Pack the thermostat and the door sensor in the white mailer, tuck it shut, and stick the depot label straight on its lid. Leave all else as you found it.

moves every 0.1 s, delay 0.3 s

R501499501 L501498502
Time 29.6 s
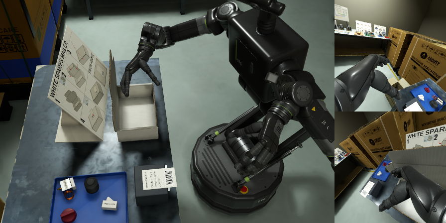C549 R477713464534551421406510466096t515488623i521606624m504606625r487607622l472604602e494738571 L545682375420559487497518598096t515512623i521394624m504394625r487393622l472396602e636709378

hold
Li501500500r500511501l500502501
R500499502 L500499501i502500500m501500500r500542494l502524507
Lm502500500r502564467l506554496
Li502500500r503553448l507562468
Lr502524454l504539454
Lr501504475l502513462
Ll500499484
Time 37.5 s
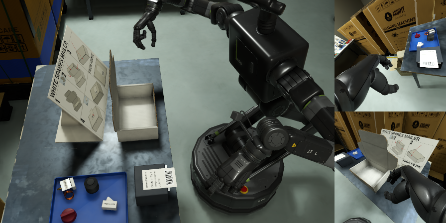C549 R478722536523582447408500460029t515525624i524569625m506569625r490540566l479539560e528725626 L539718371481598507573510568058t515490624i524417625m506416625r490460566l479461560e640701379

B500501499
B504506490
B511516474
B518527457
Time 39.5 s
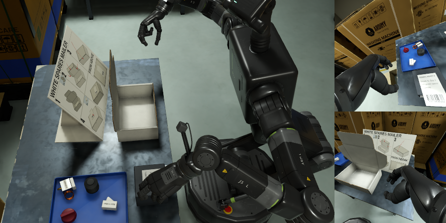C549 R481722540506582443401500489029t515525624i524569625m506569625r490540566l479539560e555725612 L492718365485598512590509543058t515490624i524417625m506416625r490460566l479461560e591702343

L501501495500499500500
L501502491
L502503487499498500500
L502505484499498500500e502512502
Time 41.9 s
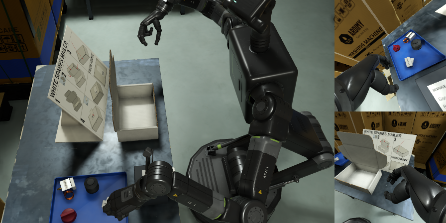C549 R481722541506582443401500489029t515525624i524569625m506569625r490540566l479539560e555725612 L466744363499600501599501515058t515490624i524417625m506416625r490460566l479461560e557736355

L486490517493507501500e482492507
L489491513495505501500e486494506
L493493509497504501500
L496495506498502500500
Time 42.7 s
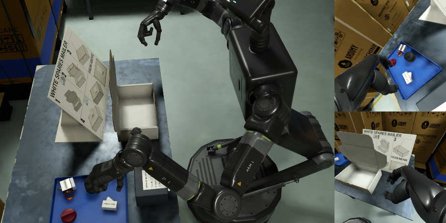C549 R481722541507582443401500489029t515525624i524569625m506569625r490540566l479539560e555725612 L452738377498599483600501494058t515490624i524417625m506416625r490460566l479461560e540731362

L501500500t500501500i500499500
L501507500501500500500t500503500i500497500m500497500
L500517499503500500500
L499529498505500500500
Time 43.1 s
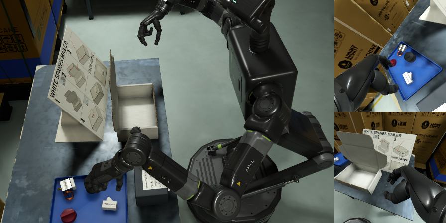C549 R481722541507582443401500489029t515525624i524569625m506569625r490540566l479539560e555725612 L452738377497598483600502494058t515490624i524417625m506416625r490460566l479461560e540731362

L499538497507500500500
L499538497507500500500t500501500
L499533498505500500500
L500527499503500500500
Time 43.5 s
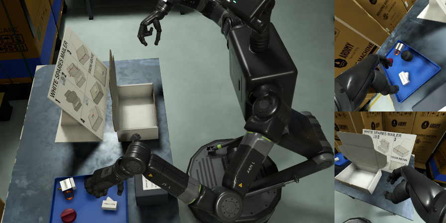C549 R481722541507582443401500489029t515525624i524569625m506569625r490540566l479539560e555725612 L452748376498599488600502494063t515492624i524414625m506414625r490460566l479461560e543734362

L501523500
L501517500
L501513500
L501506500
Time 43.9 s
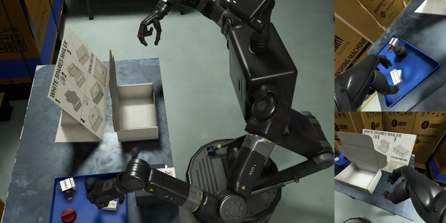C549 R481722541507582443401500489029t515525624i524569625m506569625r490540566l479539560e555725612 L451762376498600495600502494064t515493624i524414625m506413625r490460566l479461560e548740363

hold
hold
Lt500495500i500504500m500504500
Lt500489500i500510500m500510500
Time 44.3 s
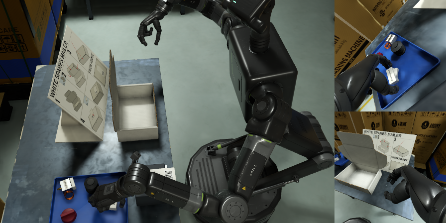C549 R481722541507582443401500489029t515525624i524569625m506569625r490540566l479539560e555725612 L451767376498600495600502494064t515493624i524414625m506413625r490460566l479461560e549743363

Lt500487500i500512500m500512500
Lt500488500i500512500m500512500
Lt500498500i500501500m501500500
Lt501491499i499502499m500501499r500500498l500500498
Lt501483497i499504499m500504498r500500497l501500497
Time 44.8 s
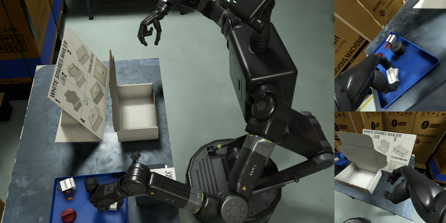C549 R481722541507582443401500489029t515525624i524569625m506569625r490540566l479539560e555725612 L451767376498600495600502494047t515484624i524423626m506422625r490460566l479461560e549743363

Lt501483497i499507499m500507498
L501494500t501483497i499510499m500510498r500500497l501499497
L501481500i499511498r500500497
L501469500l501500498
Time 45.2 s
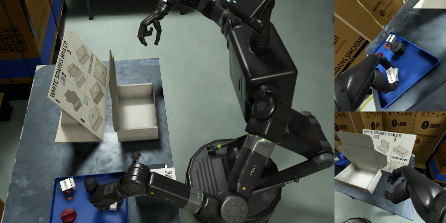C549 R481722541507582443401500489029t515525624i524569625m506569625r490540566l479539560e555725612 L451766376498600495600502494046t515483624i523422625m506422625r490460564l479461557e549743363

L501465500t501483497r500500497l500500498
L501467500
L501466500i500509499r500499497l500500498
L501471499
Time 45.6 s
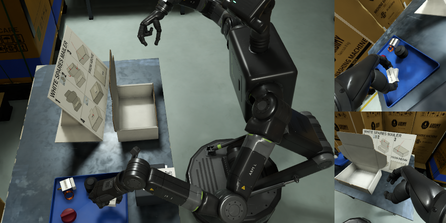C549 R481722541507582443401500489029t515525624i524569625m506569625r490540566l479539560e555725612 L451758376498600495600502494045t515483624i523423625m506423625r490460561l479460555e548740363

L501484499r500499498l500499498
L501495500
Lr499499498
hold
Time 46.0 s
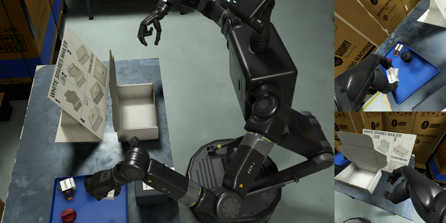C549 R481722541507582443401500489029t515525624i524569625m506569625r490540566l479539560e555725612 L451745376498600495600502494045t515483624i524423625m507423625r490459558l479460553e543735362

L503498504
L508498514500502500500
L513498525500504500500
L519497537500505500500
L522497544500507500500
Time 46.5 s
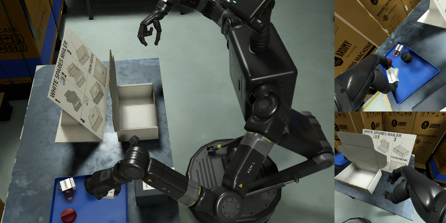C549 R481722541507582443401500489029t515525624i524569625m506569625r490540566l479539560e555725612 L452745377498600495600502494045t515483624i524423625m507423625r490458556l478459551e543735362

L523497547500507500500
L523497548501507500500
L524496548501507500500
L522496546500507499500
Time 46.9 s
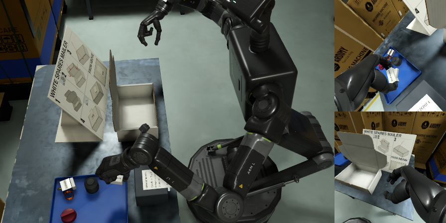C549 R481722541507582443401500489029t515525624i524569625m506569625r490540566l479539560e555725612 L458744391497600495599502487045t515483624i524423625m507423625r490458556l478459551e544737363

L519497548500507499500
L514497548500507500500
L509498548500507500500
L505498550501507500500
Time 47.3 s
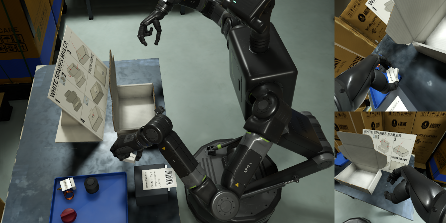C549 R481722541507582443401500489029t515525624i524569625m506569625r490540566l479539560e555725612 L468743412497600495597502477045t515483624i524423625m507423625r490458556l478459551e541740367

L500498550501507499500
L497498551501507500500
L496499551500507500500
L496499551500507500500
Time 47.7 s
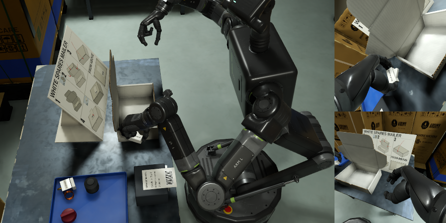C549 R481722541507582443401500489029t515525624i524569625m506569625r490540566l479539560e555725612 L471743433496600496594502467045t515483624i524423625m507423625r490458556l478459551e532742377

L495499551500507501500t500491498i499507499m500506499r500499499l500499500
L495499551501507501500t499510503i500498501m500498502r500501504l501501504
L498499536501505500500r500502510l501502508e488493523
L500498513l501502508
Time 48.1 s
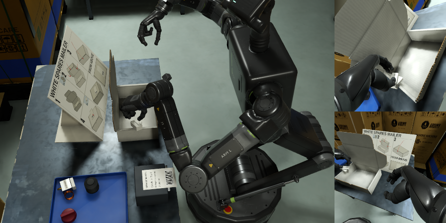C549 R481722541507582443401500489029t515525624i524569625m506569625r490540566l479539560e555725612 L469743456497600496590501457020t516467622i523432624m506431623r490458556l478459551e521742392

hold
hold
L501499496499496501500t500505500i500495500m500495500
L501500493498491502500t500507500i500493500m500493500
